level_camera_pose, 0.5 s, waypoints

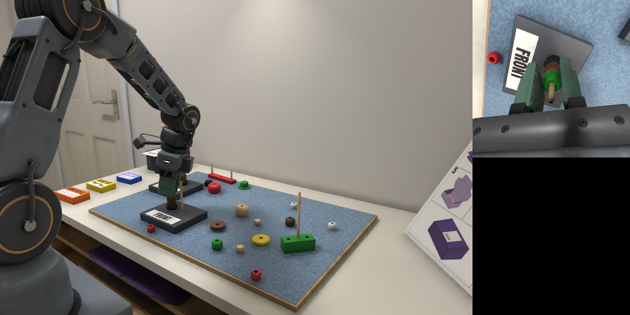R -178 295 798, -23 97 3, 14 0 99, 23. Base. Camera 382, -1 26 96, 100 2 0
R456574450477597503514500599023 B500500500

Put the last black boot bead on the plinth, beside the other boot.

R456572450477597503514500599038
